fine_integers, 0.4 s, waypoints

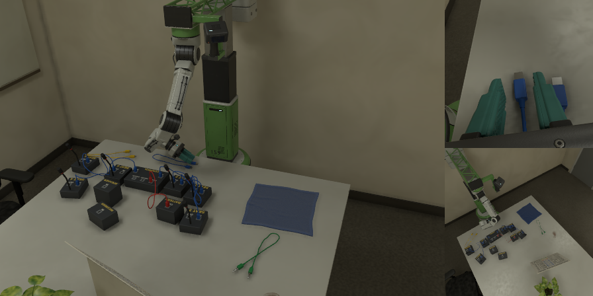R 417 16 32, -6 85 -53, 100 7 0, 34. Base. Camera 2226 953 1314, -79 -33 -51, -36 93 -3
41660,1644,3215,-15464,-16509,-8545,3398,0,0,0

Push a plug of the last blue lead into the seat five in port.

41553,2341,1694,-15448,-16511,-8548,0,2,3,2
